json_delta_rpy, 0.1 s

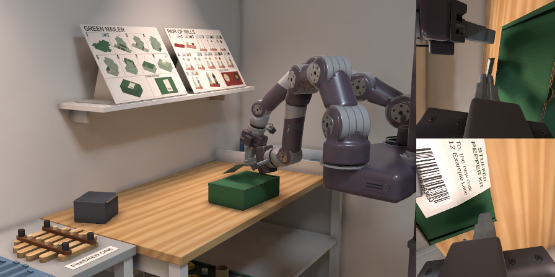R 637 -102 124, 27 2 -96, 96 5 27, 0. L 564 -20 145, 94 -18 -30, -30 6 -95, 0. Base. Camera -623 1432 574, 68 -71 -18, -72 -69 0

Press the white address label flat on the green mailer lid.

{"left": {"position": {"x": 0.0, "y": -0.6, "z": -0.1}}}
